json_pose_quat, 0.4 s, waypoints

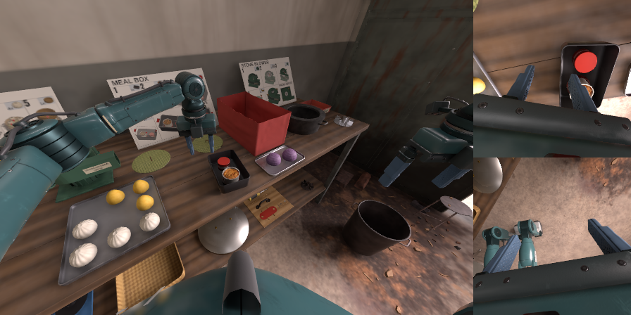R 355 -385 175, 0 0 -100, 0 -100 0, 110. L 545 130 108, 1 -1 -100, 17 -99 1, 56. Base. Head 1 40. Camera 114 2 439, 76 2 -65, 2 -100 0
{"right": {"position": [0.355, -0.385, 0.175], "rotation": [0.001, -1.000, 0.000, 0.000], "gripper": 0.110}, "left": {"position": [0.545, 0.130, 0.108], "rotation": [0.005, 0.996, 0.085, 0.003], "gripper": 0.056}, "base": [0.000, 0.000, 0.000], "head": [0.020, 0.702]}

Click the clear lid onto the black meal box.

{"right": {"position": [0.356, -0.385, 0.175]}, "left": {"position": [0.511, 0.221, 0.129], "rotation": [0.004, 0.995, 0.095, -0.003]}, "head": [0.022, 0.702]}
